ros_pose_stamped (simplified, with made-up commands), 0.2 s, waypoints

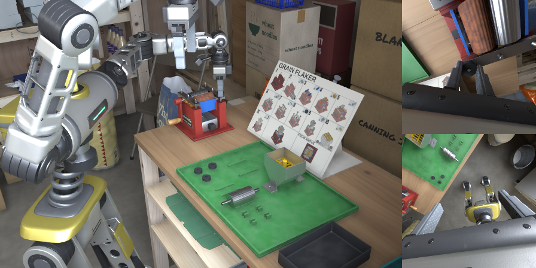R 340 39 506, 0 0 -100, 0 -100 0, 110. L 327 634 160, 0 0 -100, -10 99 0, 26. Base. Camera 564 -904 817, -18 86 -48, 98 18 -5
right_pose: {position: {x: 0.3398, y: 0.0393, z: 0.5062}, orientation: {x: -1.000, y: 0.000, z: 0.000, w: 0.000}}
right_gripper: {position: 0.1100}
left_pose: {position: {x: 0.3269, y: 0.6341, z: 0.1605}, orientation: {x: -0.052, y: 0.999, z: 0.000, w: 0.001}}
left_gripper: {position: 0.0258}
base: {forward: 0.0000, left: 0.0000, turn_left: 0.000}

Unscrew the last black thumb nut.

right_pose: {position: {x: 0.3393, y: 0.0394, z: 0.5073}, orientation: {x: -1.000, y: 0.000, z: 0.000, w: 0.001}}
left_pose: {position: {x: 0.3262, y: 0.6347, z: 0.1616}, orientation: {x: -0.052, y: 0.999, z: 0.000, w: 0.001}}
left_gripper: {position: 0.0369}
base: {forward: -0.0005, left: 0.0000, turn_left: 0.000}
